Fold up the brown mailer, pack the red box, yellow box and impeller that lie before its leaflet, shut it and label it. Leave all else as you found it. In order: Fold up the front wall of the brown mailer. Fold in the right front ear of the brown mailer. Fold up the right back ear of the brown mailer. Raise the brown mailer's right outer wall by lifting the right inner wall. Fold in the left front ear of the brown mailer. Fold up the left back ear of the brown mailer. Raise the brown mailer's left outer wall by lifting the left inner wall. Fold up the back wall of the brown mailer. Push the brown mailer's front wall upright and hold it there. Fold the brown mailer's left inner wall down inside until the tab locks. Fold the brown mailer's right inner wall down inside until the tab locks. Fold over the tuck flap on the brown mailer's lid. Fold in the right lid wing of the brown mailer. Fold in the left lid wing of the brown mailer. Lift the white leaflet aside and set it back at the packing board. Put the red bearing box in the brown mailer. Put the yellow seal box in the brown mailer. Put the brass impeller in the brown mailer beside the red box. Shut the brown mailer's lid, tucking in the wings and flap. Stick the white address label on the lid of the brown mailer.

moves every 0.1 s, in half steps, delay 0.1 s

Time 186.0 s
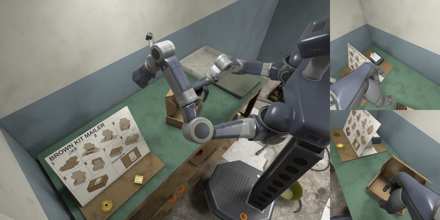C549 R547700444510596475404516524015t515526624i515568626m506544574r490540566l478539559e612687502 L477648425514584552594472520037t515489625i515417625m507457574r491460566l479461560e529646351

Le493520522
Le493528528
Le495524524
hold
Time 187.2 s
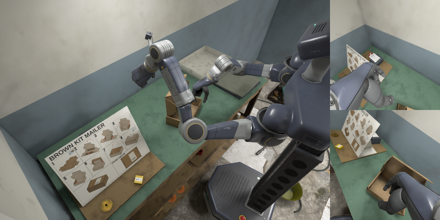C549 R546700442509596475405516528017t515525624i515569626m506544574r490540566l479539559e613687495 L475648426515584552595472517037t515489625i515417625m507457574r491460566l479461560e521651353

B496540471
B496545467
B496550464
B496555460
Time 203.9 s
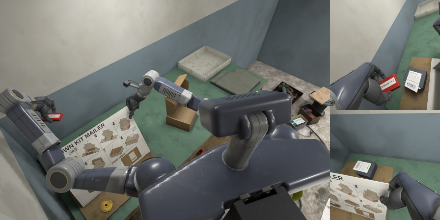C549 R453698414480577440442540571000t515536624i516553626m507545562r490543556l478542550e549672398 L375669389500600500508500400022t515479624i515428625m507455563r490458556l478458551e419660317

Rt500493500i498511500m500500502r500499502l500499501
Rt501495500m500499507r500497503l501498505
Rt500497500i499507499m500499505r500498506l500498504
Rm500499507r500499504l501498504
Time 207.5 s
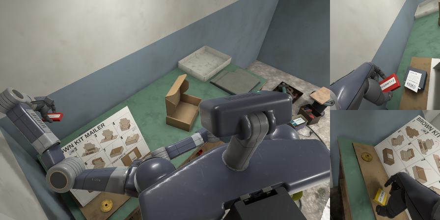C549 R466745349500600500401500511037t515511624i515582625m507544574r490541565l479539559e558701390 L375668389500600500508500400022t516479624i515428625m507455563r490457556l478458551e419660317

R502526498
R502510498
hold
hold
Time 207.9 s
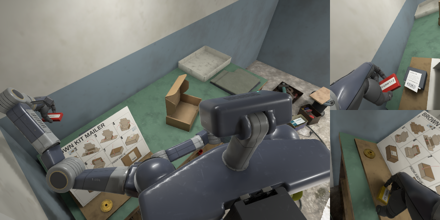C549 R466749349500600500401500510037t515511624i515582625m507544574r490541565l479539559e559702389 L375669388500600500508500400022t516479624i515428625m507455563r490457556l478458551e419660317

Rt500504500i500496500
Rt500505500i500495500
Rt500505500i500495500
Rt500504500i500495500
Rt500504500i500495500
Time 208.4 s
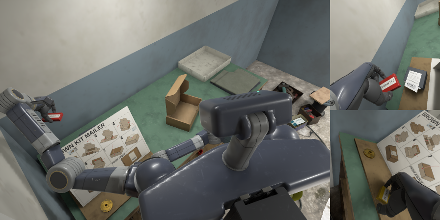C549 R466749349500600500401500511030t515516624i515577625m507544574r490541565l479539559e559702389 L375669388500600500508500400022t516479624i515428625m507455563r490457556l478458551e419660317

Ri500495500
Rt500504500i500495500
Rt500504500i500495500
Rt500504500i500495500
Rt500503499i500497499
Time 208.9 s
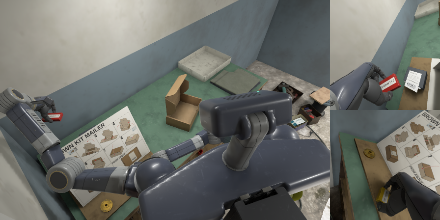C549 R466748349500600500401500511023t515519625i515572626m507544574r490541565l479539559e559702389 L375669388500600500508500400022t516479624i515428625m507455563r490457556l478458551e419660317

Rt501507499i501493499m500500498r500500499l500500499
Rt501511498i502489497m500500497r500500497l501500497
Ri501489498
Rt501512498i501488498m500500497r500500497 Lt499489498i501512498
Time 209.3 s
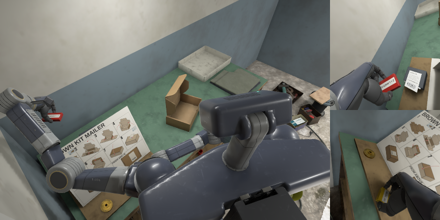C549 R466749349500600500401500511022t515520624i516570625m507544571r490541563l479539557e559702389 L375669389500600500508500400022t516479624i515428625m507455563r490457556l478458551e419660317

Rm500500497r500500497l501500498
Rm500500497l500500498
Ri501489497m500500497r500500497l500500498
Rm500500497l500500498
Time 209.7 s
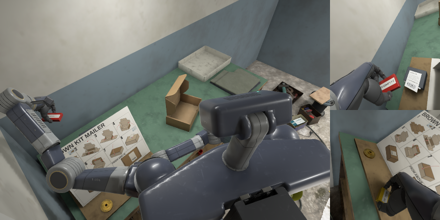C549 R466748349500600500401500511022t515520624i515570626m507544568r490540560l479539555e559702389 L375669388500600500508500400022t514479624i515429625m507455563r490457556l478458551e419660317

Rm500500497r500501497l500501498
R502498500
Rm500500497l500501498
Rm500501498r499501498
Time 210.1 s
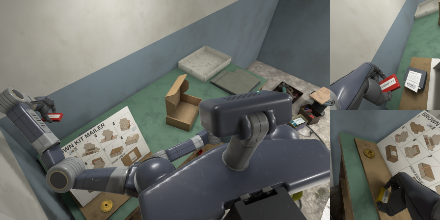C549 R466748349500600500401500511022t515520624i515570625m507544565r491541557l479540552e559702389 L375669388500600500508500400022t514479624i515429625m507455563r490457556l478458551e419660317

hold
hold
R502466498t500513498m500500499r500501499l500501499
R502432498
R502416498e481464515
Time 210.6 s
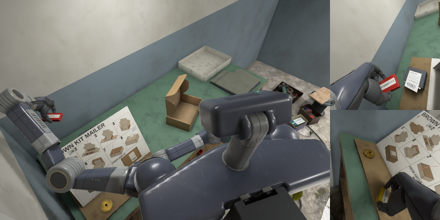C549 R466744350500600500401500511022t515520624i515570625m507545563r490542556l478541551e558700390 L375669389500600500508500400022t514479624i515429625m507455563r490457556l478458551e419660317

R504422498e481462515
R504452498
hold
Lt501489498
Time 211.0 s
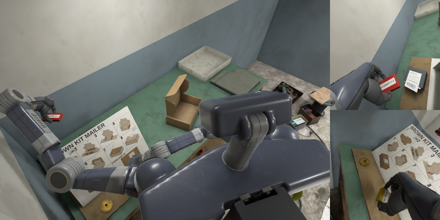C549 R466731349500600500401500511022t515521624i515570625m507545562r490543555l478542551e555695392 L375669388500600500508500400022t514479624i515429625m507455563r490457556l478458551e419660317

hold
hold
B501494503
B502485509
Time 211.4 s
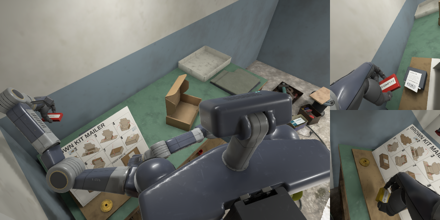C549 R466731349500600500401500510022t515521624i515570625m507545562r490543555l478542551e556695392 L375669388500600500509500400022t514479624i515429625m507455563r490457556l478458551e420660317

B503474516
B504463522
B505454527
R506496500 B506447532
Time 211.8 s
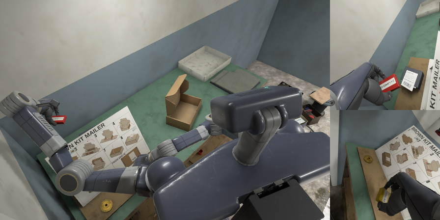C549 R477731350500600500400500504022t515521624i515570625m507545562r490543555l478542551e564695399 L384669383500600500515500401022t514479624i515429625m507455563r490457556l478458551e433660315

B507441535
B508437538
B508435539
B509435540
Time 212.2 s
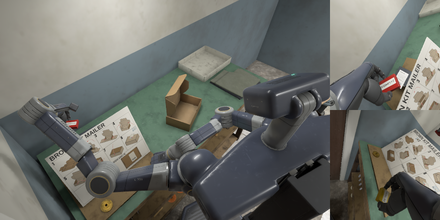C549 R497731354500600500400500493022t515521624i515570625m507545562r490543555l478542551e578695412 L401669376500600500526500403022t514479624i515429625m507455563r490457556l478458551e457660314

B509436539
Lt502489498 B508439537
B507444534
B506450530
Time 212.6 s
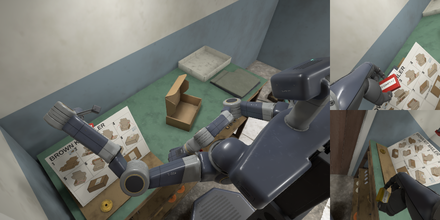C549 R517731359500600500402500481022t515521624i515570625m507545562r490543555l478542551e589695426 L419668370500600500537500407022t515479624i515429625m507455563r490457556l478458551e481660315

B505458525
B503467520
B502477514
B501488507
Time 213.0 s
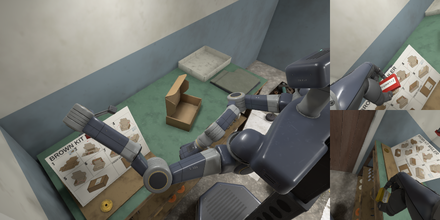C549 R527731363500600500403500475022t515521624i515570625m507545562r490543555l478542551e596695434 L429668368500600500543500410022t516479624i515429625m507455563r490457556l478458551e494660317

hold
hold
R508496540500496500500 L535506467500498500500 B500500500
R521492585500492500500 L574510445
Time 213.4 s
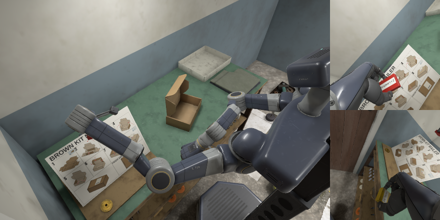C549 R527731366500600500404500474022t515521624i515570625m507545562r490543555l478542551e598695437 L431670365500600500544500410022t516479624i515429625m507455563r490457556l478458551e496662314

R534488603500490500500 L592510447500496500500
R538488600500490500500e568502565 L593514467
R536490599500492500500e570498561 L588524499500496498500e527556463
R532490599500492500500e572498553 L583532527e523552481
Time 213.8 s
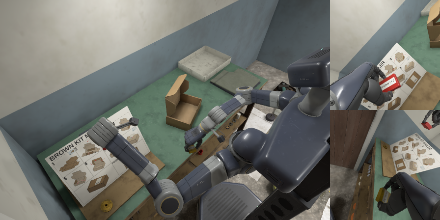C549 R535729389500600500406500467022t515521624i515570625m507545562r490543555l478542551e614697452 L450673358500600500546500411022t516479624i515429625m507455563r490457556l478458551e503676301

R532490597500490500500 L584534547500498498500e516550499
R536490597500490498500 L588534555500498500500e514548507
R538490598502492498500 L590534557500496500500e512544510
R536488597502492500500 L588534557e510538512
